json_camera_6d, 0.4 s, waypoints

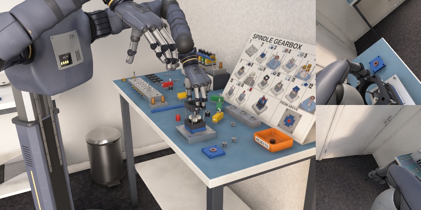R -15 -100 748, 5 92 38, 87 15 -47, 96, tips 15 -12 123, 21 106 124, 4 106 125, -13 107 122, -28 104 102. L 132 -5 1174, 5 92 38, -39 -33 86, 51, tips 15 -12 125, 24 -78 125, 6 -78 125, -11 -42 56, -22 -42 51. Base. Camera 575, -5 -92 -38
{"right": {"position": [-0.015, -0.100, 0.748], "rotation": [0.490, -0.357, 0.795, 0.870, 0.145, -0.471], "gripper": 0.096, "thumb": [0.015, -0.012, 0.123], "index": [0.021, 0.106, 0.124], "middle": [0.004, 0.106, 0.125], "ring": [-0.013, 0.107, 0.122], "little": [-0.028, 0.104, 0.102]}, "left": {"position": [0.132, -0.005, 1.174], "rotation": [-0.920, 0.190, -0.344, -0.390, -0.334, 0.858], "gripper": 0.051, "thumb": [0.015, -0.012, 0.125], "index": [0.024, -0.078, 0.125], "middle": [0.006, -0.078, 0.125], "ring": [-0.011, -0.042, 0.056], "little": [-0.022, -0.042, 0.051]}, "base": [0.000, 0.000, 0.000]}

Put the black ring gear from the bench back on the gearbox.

{"right": {"position": [-0.015, -0.101, 0.748], "rotation": [0.490, -0.358, 0.795, 0.870, 0.145, -0.471], "gripper": 0.096, "thumb": [0.015, -0.012, 0.123], "index": [0.021, 0.106, 0.124], "middle": [0.004, 0.106, 0.125], "ring": [-0.013, 0.107, 0.122], "little": [-0.028, 0.104, 0.102]}, "left": {"position": [0.131, 0.011, 1.180], "rotation": [-0.920, 0.190, -0.344, -0.390, -0.334, 0.858], "gripper": 0.036, "thumb": [0.016, -0.030, 0.123], "index": [0.023, -0.069, 0.124], "middle": [0.006, -0.070, 0.123], "ring": [-0.011, -0.043, 0.056], "little": [-0.022, -0.042, 0.051]}, "base": [0.000, 0.000, 0.000]}
